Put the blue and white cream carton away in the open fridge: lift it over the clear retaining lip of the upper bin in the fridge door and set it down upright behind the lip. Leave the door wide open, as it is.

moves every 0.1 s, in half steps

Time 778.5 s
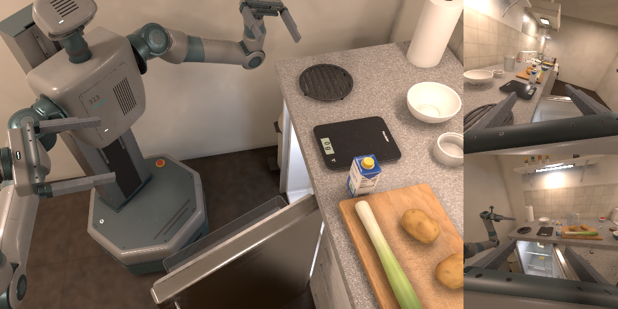C552 R421653373587531539534521408128e347711321 L521677489531519407415463464128e498748564

R498498500 L498498500
L504484487506504499500
L511464468518508497500
L520450446526512496500
L527450435532514495500e554366506
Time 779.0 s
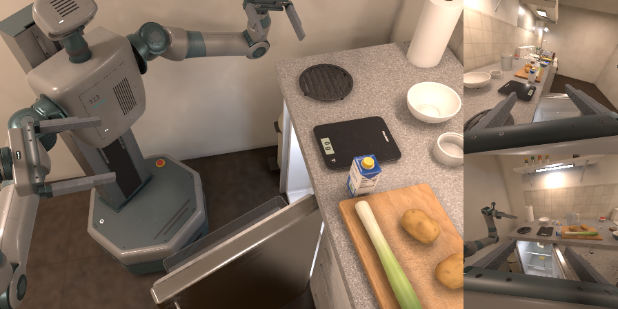C552 R421653373587531539534521408128e347711321 L523671483527528408412467464128e502737567

L532456428532514495500e554370480
L537464422534514495500e555382451
L542472415535514493500e555392423
L544484406537516492500e551400407
L549494397539518492500e542402407
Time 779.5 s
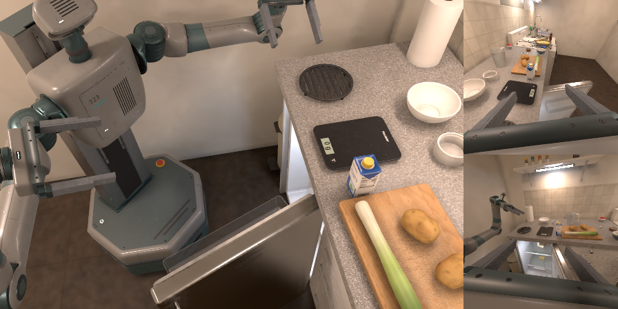C552 R422653373587531539534521408128e347711321 L532666465518551416407480468128e514711557

L552506393540518494500e533398412
Re500502500 L554514393542518494500e525400411
R496498503 L555524397542518494500e518406406
L555530397541518492460e512406403
L555538398541518492460e505406400
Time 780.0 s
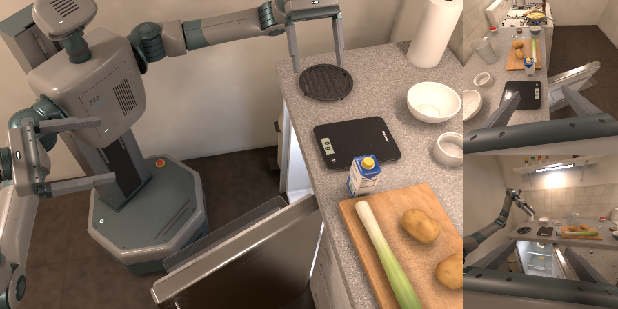C552 R421653373587531539534521408128e347711321 L544670442510574433403492477095e519691537

L557540398541518492472e497408389
L557542398535516493500e492426382
L557542396525512494500
L557544394
L556546390506502497500
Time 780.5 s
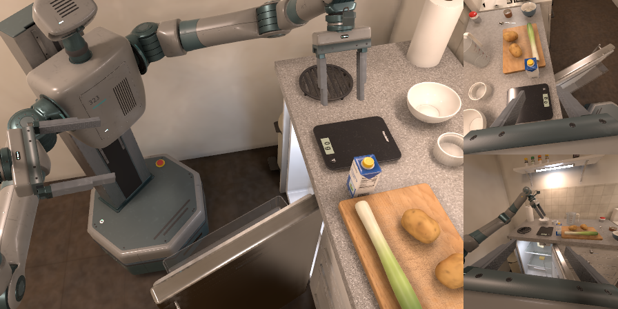C552 R421653373587531539534521408128e346710321 L557680420506586449401499486082e518676513

L556552390
L550554393
L541556409
L529554427
L517540453
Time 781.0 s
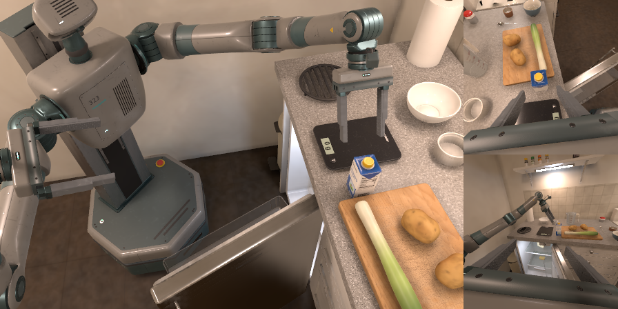C552 R421653373587531539534521408128e346710321 L566691400506586449401499486082e513674493

hold
L501506494
L498500500500500498500
hold
hold
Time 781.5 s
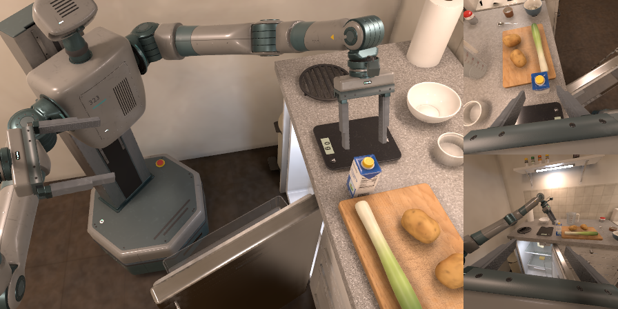C552 R421653373587531539534521408128e346710321 L567693398507586449401500486082e512675490

hold
hold
L497498505
hold
hold
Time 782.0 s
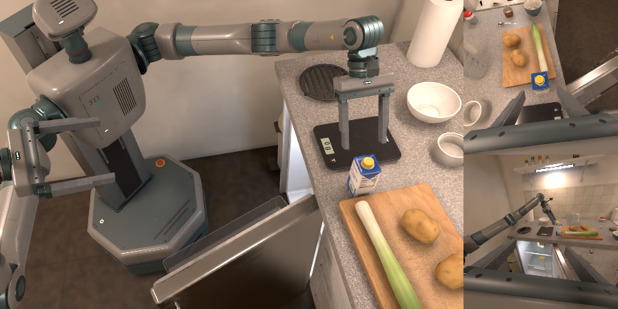C552 R421653373587531539534521408128e346710321 L567693399507586449401500486082e513675490

hold
L500520488500500500497
L502544473
L504566459
L504570457500500500497
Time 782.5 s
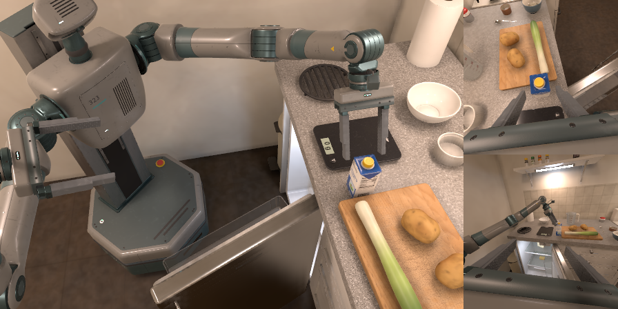C552 R421653373587531539534521408128e346710321 L567699395507586449401500486079e512678487

L504566461
L503558467498500500497
L503546477
L501534482498500498497
L500520490
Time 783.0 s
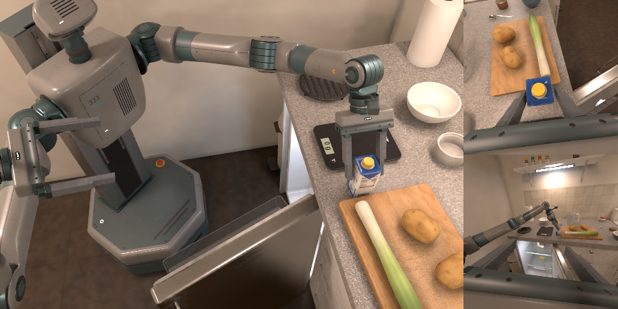C552 R421653373587531539534521408128e346710321 L568711387507586449401500486070e511684482

L499508496500500500497
L498500502500500500500
L499498504500500500497
L499498504
L499498504500500500497
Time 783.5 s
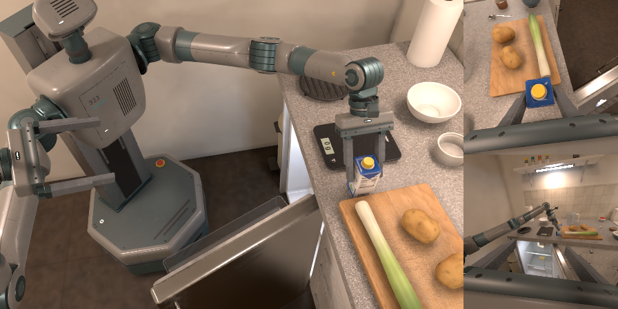C552 R421653373587531539534521408128e346710321 L568713386507586449401500486061e511684482

hold
L498498502500500500497
hold
L498498502500500500497
hold
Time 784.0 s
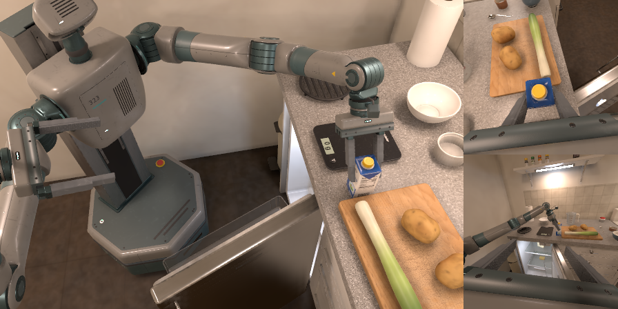C552 R421653373587531539534521408128e346710321 L568713386507586449401500486055e511684481

L497498505500500500497
hold
L499494504498500500497
L499474504
L499450504
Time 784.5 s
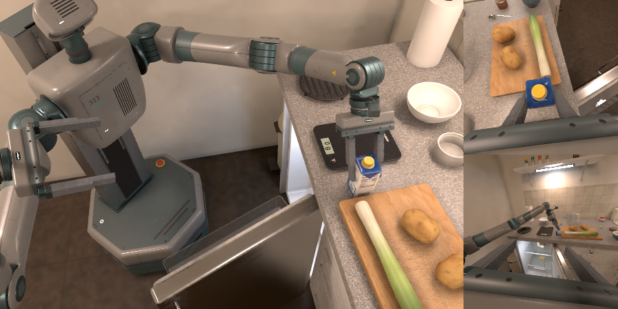C552 R421653373587531539534521408128e346710321 L568712386507586449401500486055e511684481

L496428503
L494422503
L494444503
hold
L499490504
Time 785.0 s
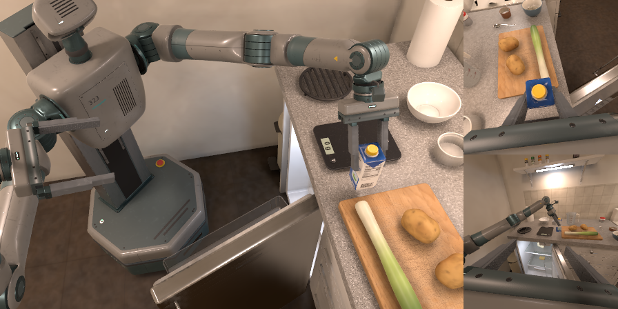C552 R421653373587530539534521408128e346710321 L568700386507586449401500486055e507674477

hold
hold
hold
L475498506500498498500
L453500507500496500500
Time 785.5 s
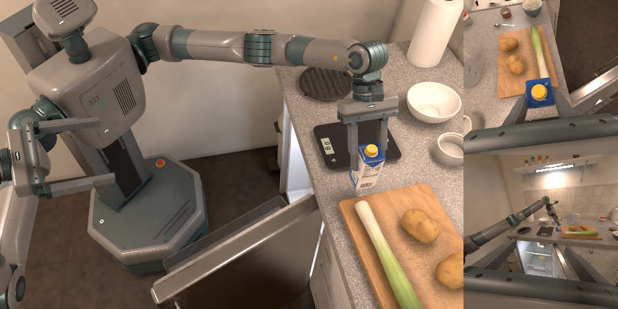C552 R421653373587530539534521408128e346710321 L567700386508586449401500486055e507674477

L430504509500494500500
L410504510500492500500
L390504509500490500500e527554555
L374506509500490500500
L366508508498488502500
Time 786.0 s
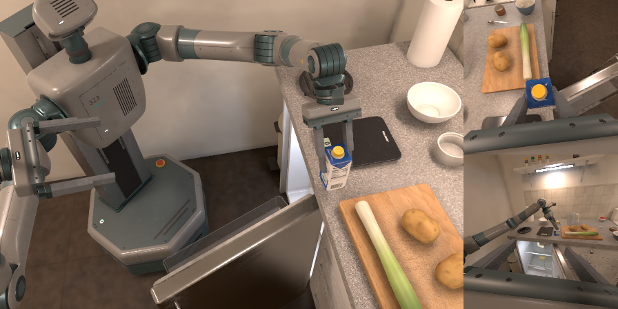C552 R421653373587531539534521408128e346710321 L546702387512586450402501479055e514685491

L362508509498488502500
L359510507500488502500
L359514507500488502500
L359520503500488502500
L362528499500488502500
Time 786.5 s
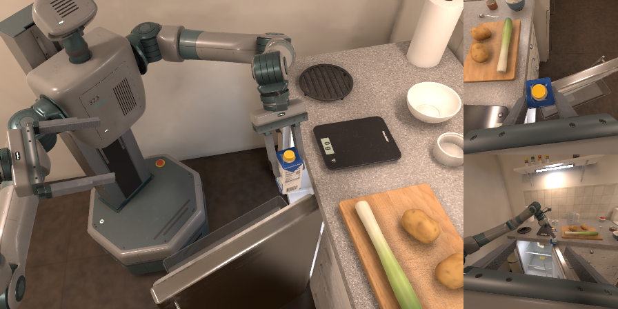C552 R421653373587531539534521408128e346710321 L520704388516585451405501470055e516690494

L364536496500488502500
L369548492500488500500
L375558489500488500500
L384572483500488500500
L395582478500490502500
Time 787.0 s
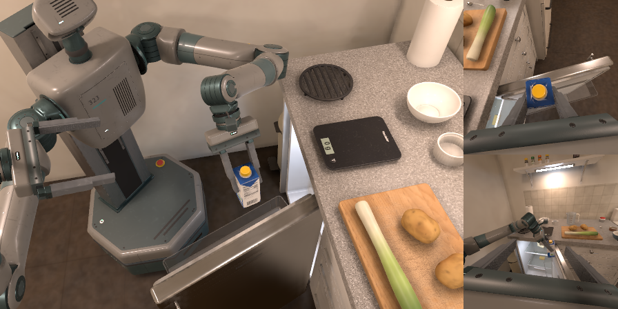C552 R421653373587531539534521408128e346710321 L490717385521585453408501461055e513695486

L413596473500488502500
L426606467500488502500
L438612465500488500500
L444612464500490500500
L452608467498490500500
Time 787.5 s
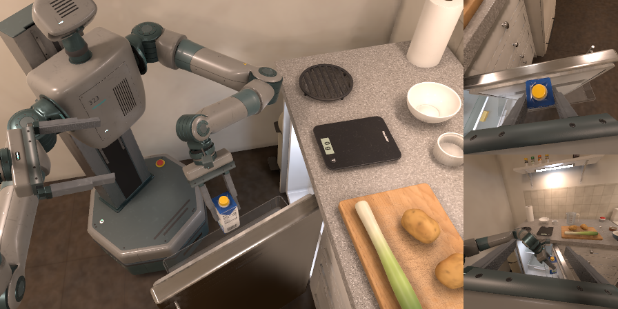C552 R421653373587531539534521408128e347710321 L477739378524586455411501453055e507708474

L457604468498490500500
L464596475
L471590480
L480582487
L487578492
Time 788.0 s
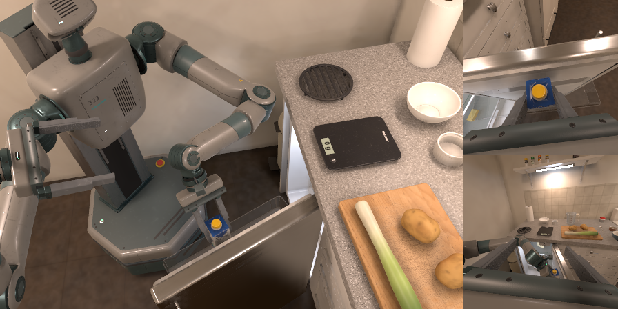C552 R421653373587531539534521408128e347710321 L469762372527586455414500449055e502721469

L491568497
L496560501
L498550502
L500540502
L498532502
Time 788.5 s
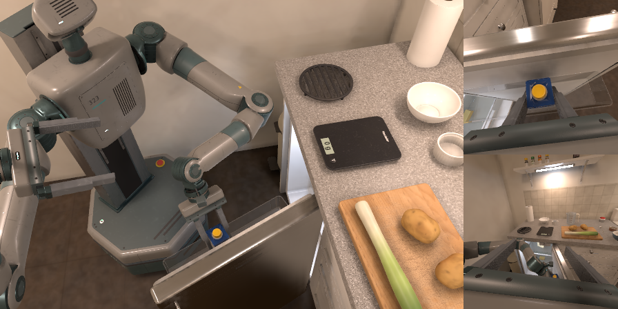C552 R421653373587531539534521408128e347710321 L469774372526586455414500450055e500729470

L498522502500500500500
L499518504
L499514504
hold
hold
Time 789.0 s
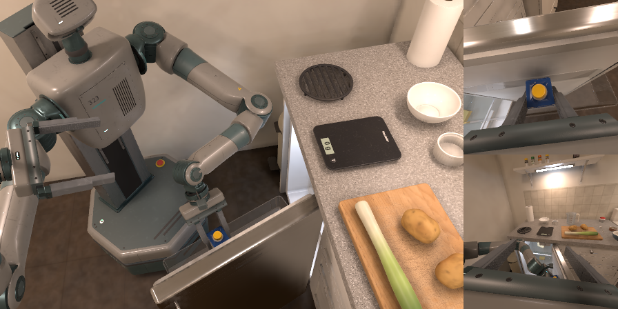C552 R421653373587531539534521408128e347710321 L469778372526585455414500450055e499732471

hold
L500504502500500500537
hold
hold
hold
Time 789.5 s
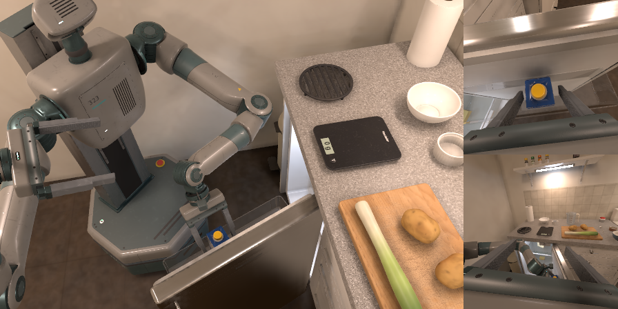C552 R421653373587531539534521408128e347710321 L469778372526586455414500450092e499732471

L499494504
L494478513
L486454524
L479428538
L473412547
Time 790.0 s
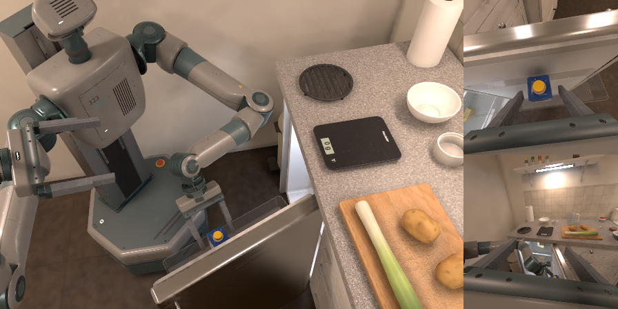C552 R421653373587531539534521408128e347710321 L466771376526585455414500450092e500730471

L471402551
L470398553e517428493
L470398553e521404495
L470400553e526376500
L473412549e518384499
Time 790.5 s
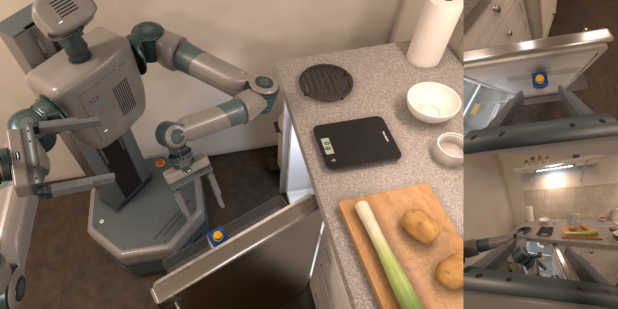C552 R421653373587530539534521408128e347710321 L460750386527585455414500450092e505713470

L476426542e512400502
L484452529e504438499
Le505468503
hold
L500496502
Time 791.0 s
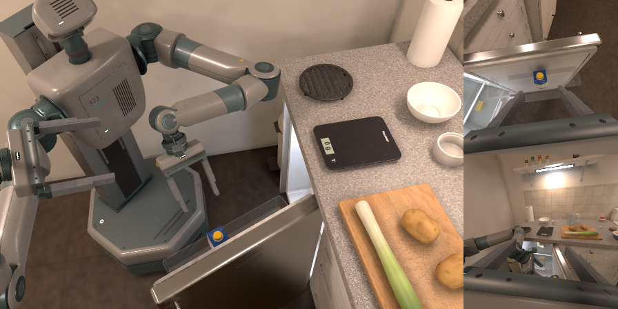C552 R421653373587531539534521408128e347710321 L458742391526586455414500450092e506700471

hold
hold
hold
hold
L500498502
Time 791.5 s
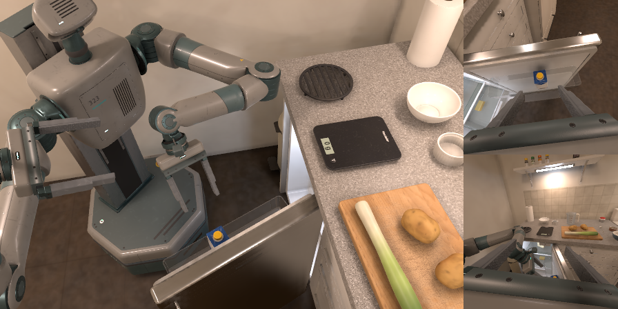C552 R421653373587531539534521408128e347710321 L458742391526586455414500450092e506700471

hold
hold
L500498502
hold
hold
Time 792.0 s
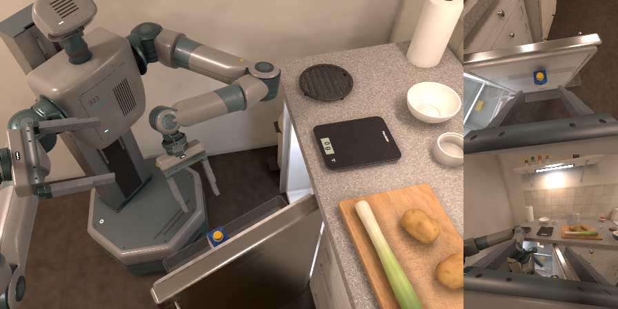C552 R421653373587531539534521408128e347710321 L458742390526586455414500450092e506700471

hold
hold
hold
hold
hold
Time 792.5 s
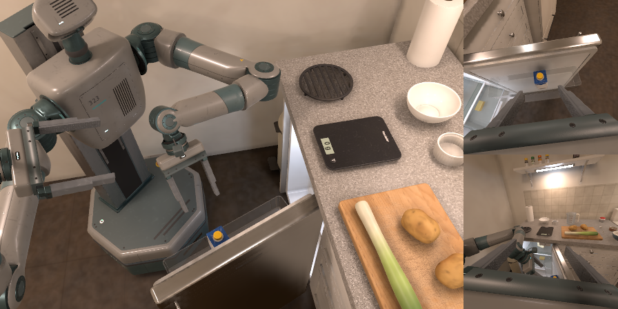C552 R421653373587531539534521408128e347710321 L458742390526586455414500450092e506700471

hold
hold
hold
hold
hold
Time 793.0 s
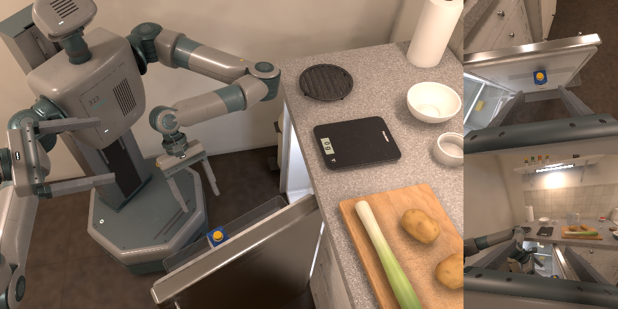C552 R421653373587531539534521408128e347710321 L458742390526586455414500450092e506700471

done
